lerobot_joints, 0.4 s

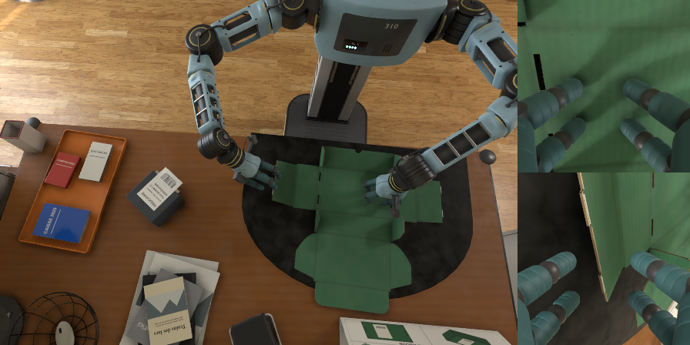R joints 69 66 -72 88 -59 66 113, 529 -246 56, 15 68 -72, 14 70 69, 41, tips 19 -29 131, 19 29 131, -19 29 131, -19 -29 131. L joints 105 25 -116 84 -70 68 -37, 522 86 23, 1 -10 -100, 0 -100 10, 31, tips 19 23 131, 19 -24 131, -19 -23 131, -19 23 131. Torso joints 589. Base. Camera 835 -219 980, -34 -6 -94, -13 99 -2
{"right_j1.pos": 68.7, "right_j2.pos": 65.8, "right_j3.pos": -72.0, "right_j4.pos": 87.7, "right_j5.pos": -59.2, "right_j6.pos": 66.1, "right_j7.pos": 113.2, "right_grip.pos": 37, "right_thumb_x.pos": 18.6, "right_thumb_y.pos": -28.9, "right_thumb_z.pos": 130.7, "right_index_x.pos": 18.6, "right_index_y.pos": 28.8, "right_index_z.pos": 130.9, "right_middle_x.pos": -18.6, "right_middle_y.pos": 29.4, "right_middle_z.pos": 130.7, "right_ring_x.pos": -18.6, "right_ring_y.pos": -29.0, "right_ring_z.pos": 130.8, "left_j1.pos": 105.0, "left_j2.pos": 24.8, "left_j3.pos": -116.1, "left_j4.pos": 84.0, "left_j5.pos": -70.4, "left_j6.pos": 67.8, "left_j7.pos": -37.5, "left_grip.pos": 27, "left_thumb_x.pos": 18.6, "left_thumb_y.pos": 22.7, "left_thumb_z.pos": 130.8, "left_index_x.pos": 18.6, "left_index_y.pos": -24.1, "left_index_z.pos": 131.4, "left_middle_x.pos": -18.6, "left_middle_y.pos": -23.3, "left_middle_z.pos": 131.2, "left_ring_x.pos": -18.6, "left_ring_y.pos": 23.0, "left_ring_z.pos": 131.2, "t1.pos": 588.6, "forward.pos": 0.0, "left.pos": 0.0, "turn_left.pos": 0.0}

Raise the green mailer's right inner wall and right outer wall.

{"right_j1.pos": 67.4, "right_j2.pos": 65.4, "right_j3.pos": -71.8, "right_j4.pos": 87.0, "right_j5.pos": -57.5, "right_j6.pos": 65.4, "right_j7.pos": 111.7, "right_grip.pos": 37, "right_thumb_x.pos": 18.5, "right_thumb_y.pos": -28.9, "right_thumb_z.pos": 130.6, "right_index_x.pos": 18.6, "right_index_y.pos": 28.9, "right_index_z.pos": 130.8, "right_middle_x.pos": -18.6, "right_middle_y.pos": 29.5, "right_middle_z.pos": 130.7, "right_ring_x.pos": -18.6, "right_ring_y.pos": -29.0, "right_ring_z.pos": 130.8, "left_j1.pos": 104.3, "left_j2.pos": 25.0, "left_j3.pos": -116.2, "left_j4.pos": 83.9, "left_j5.pos": -70.4, "left_j6.pos": 67.0, "left_j7.pos": -37.8, "left_grip.pos": 29, "left_thumb_x.pos": 18.6, "left_thumb_y.pos": 23.1, "left_thumb_z.pos": 131.1, "left_index_x.pos": 18.6, "left_index_y.pos": -25.6, "left_index_z.pos": 132.3, "left_middle_x.pos": -18.6, "left_middle_y.pos": -28.1, "left_middle_z.pos": 132.1, "left_ring_x.pos": -18.6, "left_ring_y.pos": 24.1, "left_ring_z.pos": 130.9, "t1.pos": 588.0, "forward.pos": -0.1, "left.pos": 0.0, "turn_left.pos": 0.0}
